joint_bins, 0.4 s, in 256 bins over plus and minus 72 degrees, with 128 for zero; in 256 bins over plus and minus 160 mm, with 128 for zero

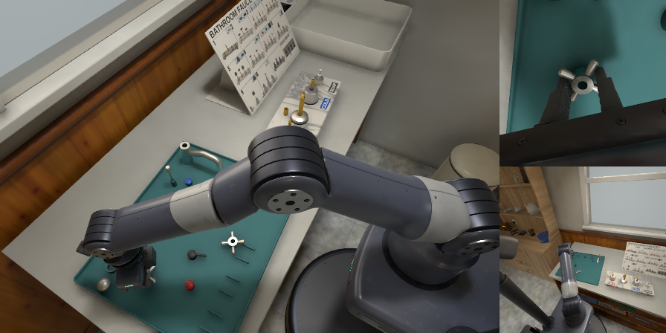R joints -33 68 46 1 66 -9, 580 343 32, -1 1 -100, 66 -75 -1, 32. Torso joints 497. Base. Camera 250 404 749, 31 -50 -81, -86 -51 -2

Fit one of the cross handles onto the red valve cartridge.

137 109 154 128 121 116 0 128 128 128 128
